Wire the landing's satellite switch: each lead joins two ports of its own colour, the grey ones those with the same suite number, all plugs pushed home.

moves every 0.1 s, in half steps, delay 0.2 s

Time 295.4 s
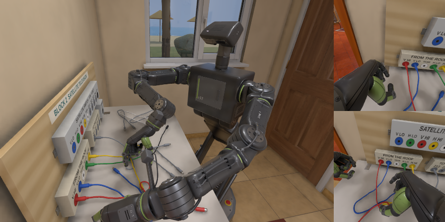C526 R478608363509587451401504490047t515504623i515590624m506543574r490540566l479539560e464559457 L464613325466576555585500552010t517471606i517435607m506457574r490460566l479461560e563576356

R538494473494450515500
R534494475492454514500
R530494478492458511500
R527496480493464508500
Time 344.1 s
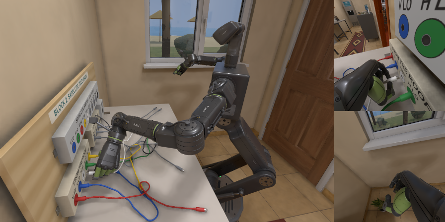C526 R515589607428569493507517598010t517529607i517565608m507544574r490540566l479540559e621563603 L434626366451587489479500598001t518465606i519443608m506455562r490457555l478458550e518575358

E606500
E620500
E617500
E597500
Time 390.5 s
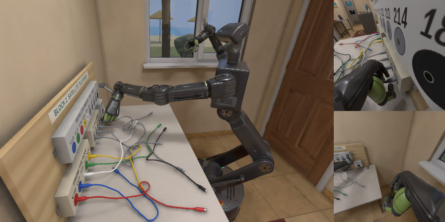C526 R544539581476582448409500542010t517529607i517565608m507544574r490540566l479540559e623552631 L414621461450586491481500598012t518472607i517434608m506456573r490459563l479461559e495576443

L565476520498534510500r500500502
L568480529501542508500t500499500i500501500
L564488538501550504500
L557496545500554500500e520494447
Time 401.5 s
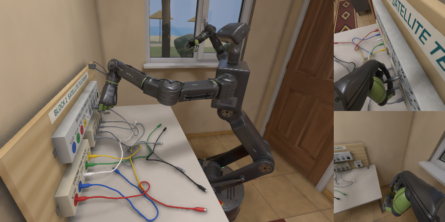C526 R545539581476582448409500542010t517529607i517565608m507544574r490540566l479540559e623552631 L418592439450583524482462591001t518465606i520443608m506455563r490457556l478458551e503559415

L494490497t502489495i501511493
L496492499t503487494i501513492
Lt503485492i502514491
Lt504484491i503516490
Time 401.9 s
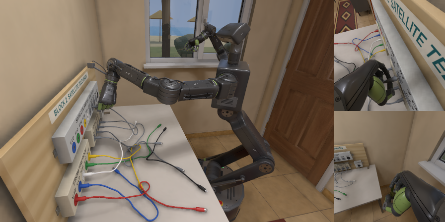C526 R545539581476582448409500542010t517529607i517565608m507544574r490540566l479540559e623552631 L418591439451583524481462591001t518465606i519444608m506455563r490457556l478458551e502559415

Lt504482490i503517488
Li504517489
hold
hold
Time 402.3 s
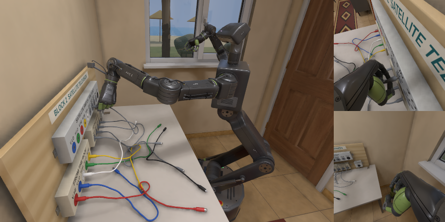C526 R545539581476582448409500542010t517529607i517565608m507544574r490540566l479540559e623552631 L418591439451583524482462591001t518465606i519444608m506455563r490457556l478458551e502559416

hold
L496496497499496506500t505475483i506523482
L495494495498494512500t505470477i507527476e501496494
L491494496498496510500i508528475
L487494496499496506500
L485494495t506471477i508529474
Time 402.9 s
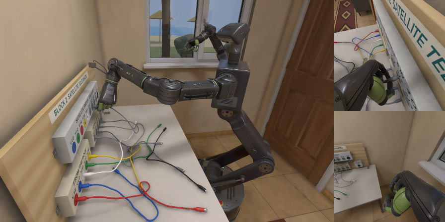C526 R545539581476582448409500542010t517529607i517565608m507544574r490540566l479540559e623552631 L417590439446581522481463591000t518464606i518443608m506455563r490457556l478458551e503558415

L482494497
L480494496
L480496496
hold
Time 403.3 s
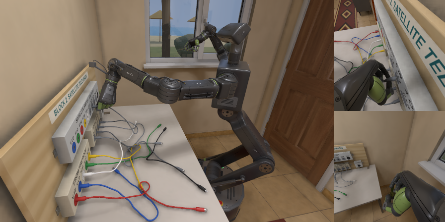C526 R545539581476582448409500542010t517529607i517565608m507544574r490540566l479540559e623552631 L415590439445581521480463591000t516462606i518441608m506455563r490457556l478458551e502558417

L487494496
hold
hold
hold
R493502495i500498500 L489494496t506474479i508531476
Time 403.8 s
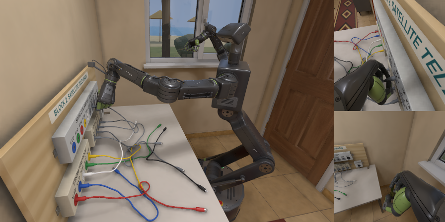C526 R545539581476582448409500542010t517529607i517565608m507544574r490540566l479540559e623552631 L415590439445581521480463591000t516461605i518440608m506455563r490457556l478458551e501558417

R480516476500496500500t500504500i501495500 L495496495t503486491i504517491
R466530453500492498500i501495500 L503498496500500500500t500501500i500501500
R456542439502490498500t500504500i500495500 Lt500502500i500498500
R453548433502490500500i500497500 L502496498t500504500i500495500
R452550426502488500500t500502500 L514478502500504500500t500508500i499493499m500501503r500502502l500501502
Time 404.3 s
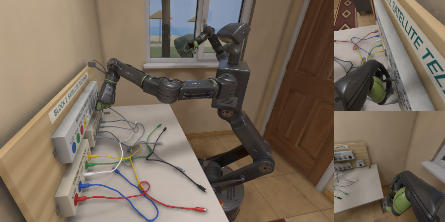C526 R539545572479582447407500537004t517533607i518560608m507544574r490540566l479540559e618551631 L415590439445581521480463591001t516463606i518439609m506455563r490457556l478458551e502558416

R451552424500488500500t500498499i500499499e433484498 L532460504500508500500t501509501m500502507r500501504l500501503
R451552422500488500500t501502498i501496498m500500499r500500499l500500499e428484495 L555454508499510504500t502505500i500499499m500502507r500502507l501502506
R451554422502488500500t500501500i500500499m499500500r500500499l500499500 L573458511499514506500m500501507l501501503
R451554424502488500500t501503499i501497499m500500499 L582466509497520508500t501499500i500502500m500500505r500500504
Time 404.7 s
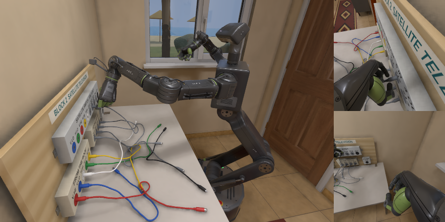C526 R528556558484583446405501530002t517533606i518559608m507544574r490540566l479540559e603547630 L419584440445580523483463591011t516471606i517433608m506456567r490458558l478459553e505557411

R449554424502488502500t500501501i500502501m500500501r500500501l500500501 L582472507494526509500r500500502l500500502
R446552425502488502500r500500501 L569484502494526509500r500500502e542500447
R446552425500490500500i499502501 L549492497495524507500r500500502
R448554426500490500500e410508457 L531498496495518505500m500500501r500500502l500500502
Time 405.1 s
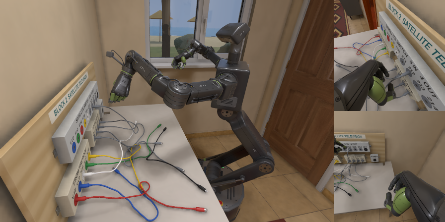C526 R517568541489584446402500520000t518536606i519557607m506543574r490540566l479539560e582547625 L436578442444577529501466594010t518471606i517435608m506457573r490459564l478460557e514557398

R446554425502488502500e413514452 L525498496495514505500r500501501
R446554427502488502500e418520449 L534498492495522507500r500501501
R448554428502488500500 L549496487494532511500l501501501
R448552428502490500500 L563496477493540517500
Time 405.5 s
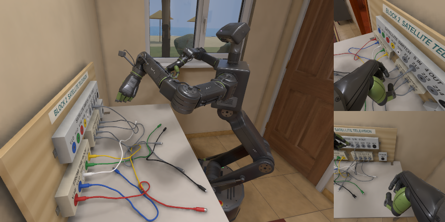C526 R505581523495584446401501510000t518536607i518559608m507543575r490540566l478539560e563550615 L443578441444576534516470594009t518470606i517435608m506457574r490460566l478460559e521558391

R448554426502490502500 L572496470492548519500
R446554425502488502500 L575496467492552521500
R446552427502488502500 L571496466494552523500
R446554429502488502500 L569496466498552522500e657524463
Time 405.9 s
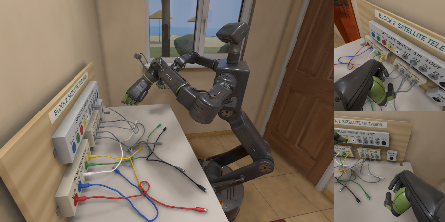C526 R494593506500585447400501501000t518536607i518559608m507543575r490540566l478539560e547557601 L457577435448571547549479585009t518470606i517435608m506457574r490460566l479461560e545562376

R444554429502490502500 L569498466502552521500e652530481
R444552429502490500500 L567498465504550521500
R446552429502488500500 L561496466504548521500
R444554429500488502500e472544410 L550494470505540517500
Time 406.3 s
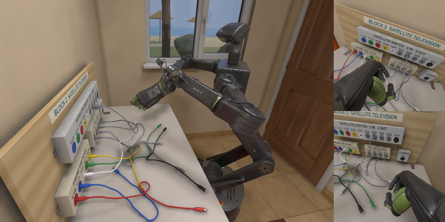C526 R482606489505586449400501491000t518536607i518559608m507543575r490540566l478539560e537564584 L473577428459564565580491559009t518470606i517435608m506457574r490460566l479461560e578567371

R445556431500490502500e480556407 L536494480506530513500
R453564443502490502500e489556413 L520496491
R465568459502490502500 L506498499502506502500
R478566478502492502500 L502500502500502500500
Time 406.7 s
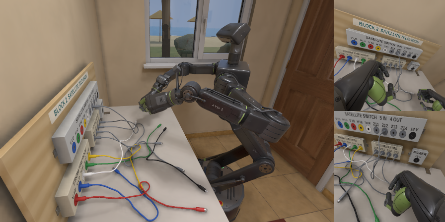C526 R470621472511586450402501480000t518536607i518559608m507543575r490540566l478539560e533575564 L483576422470557577593500536009t518470606i517435608m506457574r490460566l479461560e590572373

R489554494500494502500 L502498502
R496530501500496502500
hold
R502498502
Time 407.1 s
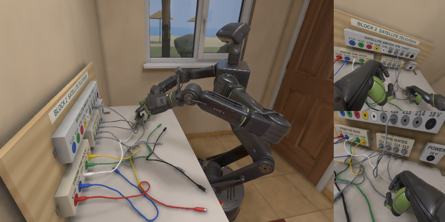C526 R467632468513586451403501475000t518536607i518559608m507543575r490540566l478539560e533582557 L483576422471557577594500535009t518470606i517435608m506457574r490460566l479461560e591573373

hold
hold
hold
R501498504
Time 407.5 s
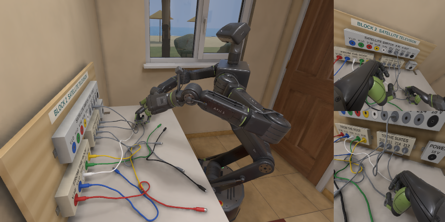C526 R467632468513587452403500475000t518536607i518559608m507543575r490540566l478539560e533582557 L483576422471557577594500535009t518470606i517435608m506457574r490460566l479461560e590573373

R501498506 L503496505
R501498506
hold
hold
R502500500i500499500
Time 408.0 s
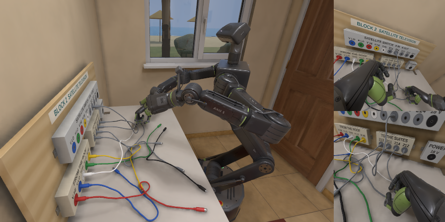C526 R466633469512587452403500475000t518536607i518559608m507543575r490540566l478539560e533582557 L483576423471557577594500535009t518470606i517435608m506457574r490460566l479461560e590573373

R507512497t500505500i501495500
R513526496
R513530496t500504500i501495500
R508526499t499503500i500496500e506526491
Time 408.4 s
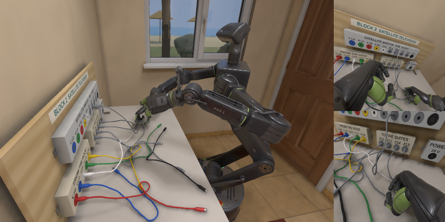C526 R468636468513587452403500475000t518539607i519555608m507543575r490540566l478539560e534583557 L483576423471557577594500535009t518470606i517435608m506457574r490460566l479461560e591573373

R504522501t500503500e506528489
R501520504t500502498i500497498m500500499r500500499l500500499e507524493
R502510523t501502498i501497498m500500497r500500497l501500498
R502506545t501504497i501495498l501500497
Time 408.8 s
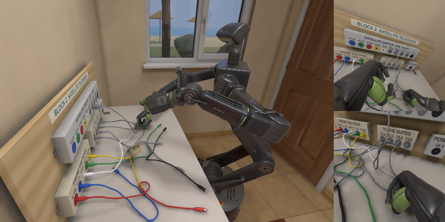C526 R468641468512586451403500475000t517541607i519552608m507543575r490540566l478539560e535589556 L483576423471557577594500535009t518470606i517435608m506457574r490460566l479461560e590573373

R499504559t501507496i501494497m500500497r500500497
R499504563500502498500m500500497r500500497l501500497
R499504563m500500497r500500497 L499498504
R499504563m500500497r500500497l500500498
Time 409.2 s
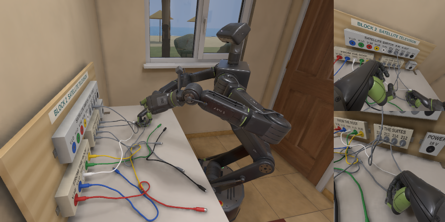C526 R468641478512586451403500476000t518541606i519551607m507544571r490540563l479539557e536589565 L483576423471557577594500535009t518470606i517435608m506457574r490460566l479461560e591573373

R499504563m500500497r500500497l500500498
R496504564m500500497l500500498
R493504564m500500497r500501497l500501498
R489504561m500500497l500501498e509494530
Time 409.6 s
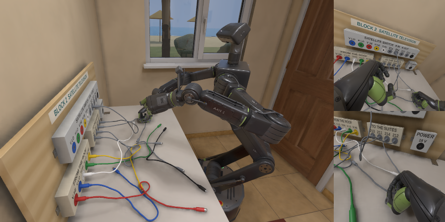C526 R468641490512586451403500476000t518541606i519551607m507544567r490540559l479539554e538589575 L483576423471557577594500535009t518470606i517435608m506457574r490460566l479461560e590573373

R487504563m500500497e508494526
R484504564m500501498r500501498l500501499
R484504564l500501499
R485504560m500501499
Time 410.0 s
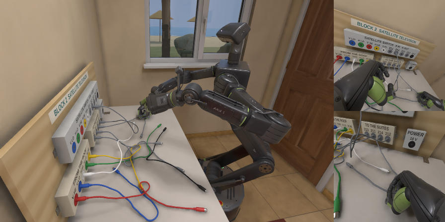C526 R465641502512587452403500475000t518541606i519551607m507544564r490541557l478541552e540588581 L483576422471557577594500535009t518470606i517435608m506457574r490460566l479461560e590572373

R484502556r500501499
R484492552t501506497
R492466535t500502498i500499499m500500502r500500501l500500501
R497438516t500494500i499507500m500499505r500499506l500499503
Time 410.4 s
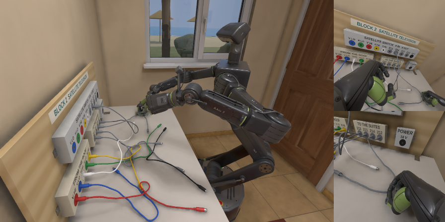C526 R461641513513587452403500476000t517541606i519551607m507545563r490542556l478541551e542588584 L483576423471557577594500535009t518470606i517435608m506457574r490460566l479461560e590572373

R502432502t500489502i498513501m500497508l500499505
R502444498t500489502m499499509r500499504l500499504
R502466500r500500502
Rt500497499m500501504r500500502l500500502
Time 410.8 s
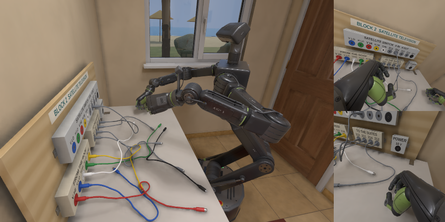C526 R461628515512587452403500476005t517532607i518562608m507542570r490541562l478540555e541582588 L483576423471557577594500535009t518470606i517435608m506457574r490460566l479461560e590572373

hold
Rm500500501r500500502
Rr500500502l501500501
hold
R502498498
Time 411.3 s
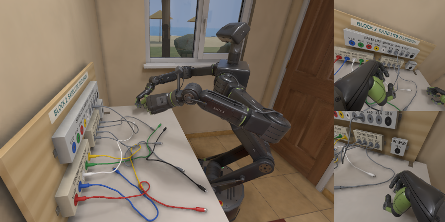C526 R461627515512587452403501476009t517529606i517564608m506543574r490541565l478540558e541581588 L483576423471557577594500535009t518470606i517435608m506457574r490460566l479461560e590572373

Rr500499501l500499501
hold
hold
R515480519498504500500l500500501 L492514521496502499500
R529460540496510499500 L482530542492504499500
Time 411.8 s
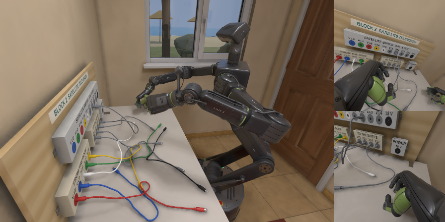C526 R461627515513587452403501476009t517529606i517564608m506543574r490540566l478539559e541581588 L483576423471557577594500535009t518470606i517435608m506457574r490460566l479461560e590572373

R539448556496512499500 L475542560489504496500
R544444561494514499500 L469552570487504496500e435482490
R547438565494516499500 L466558573487506496500
R549436566494514499500 L466556573487506496500
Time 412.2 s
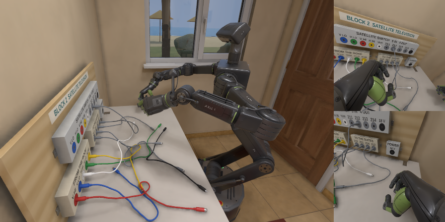C526 R468617525508585448401500485009t517529606i517564608m506543574r490540566l478539560e549575602 L477586434476564573595500532009t518470606i517435608m506457574r490460566l479461560e580568371

R549434568492514499500 L466558573487506496500
R549434568492516499500 L466558573486506498500
R549434568494516499500 L466556573484504497500
R549434568494514499500 L466556573484504497500
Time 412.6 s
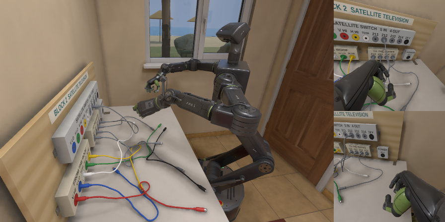C526 R478603540501582443400500497009t517529606i517564608m506543574r490540566l478539560e562569616 L470600451482571568596500527009t518470606i517435608m506457574r490460566l479461560e559565372

R549434568494514499500 L466556573486506498500
R549434566494516499500 L469556572486506498500
R549434566494516501500e570474531 L469556570486504498500
R549434566494514501500e572474527 L470556566486504498500
